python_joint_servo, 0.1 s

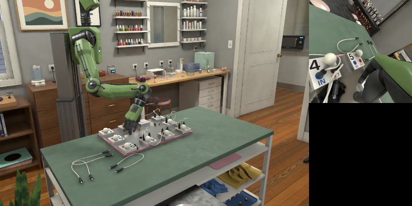R joints 18 37 73 -111 91, 396 -522 902, -19 10 -98, -39 -92 -2, 12, tips 15 28 125, 15 65 125, 6 43 74, -10 40 66. Torso joints 809. Base. Camera 563 -1697 1415, -4 96 -29, 100 3 -2
arm.servo_j([0.317, 0.640, 1.268, -1.930, 1.584])
arm.gripper.move(0.012)
arm.move_thumb(0.015, 0.028, 0.125)
arm.move_index(0.015, 0.065, 0.125)
arm.move_middle(0.006, 0.043, 0.074)
arm.move_ring(-0.010, 0.040, 0.066)
torso.move(0.809)
base.move(0.000, 0.000, 0.000)

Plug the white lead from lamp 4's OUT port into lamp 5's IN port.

arm.servo_j([0.410, 0.618, 1.118, -1.949, 1.694])
arm.move_thumb(0.015, 0.027, 0.125)
